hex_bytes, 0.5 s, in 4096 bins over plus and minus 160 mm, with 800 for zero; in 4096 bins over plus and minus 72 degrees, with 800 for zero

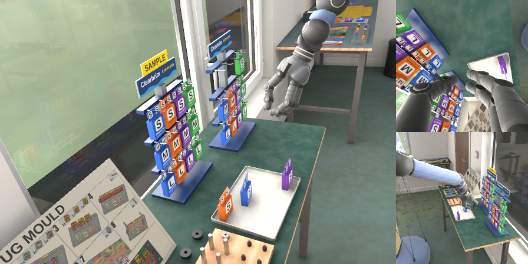R 188 488 944, -51 86 -9, 47 19 -86, 17, tips 0 -20 177, 15 20 178, -15 19 178. Base. Camera 692, -6 50 86, 99 13 0

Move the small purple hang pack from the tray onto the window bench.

647D299E1618A085E3E308008008008008008008008008007FF8007FE
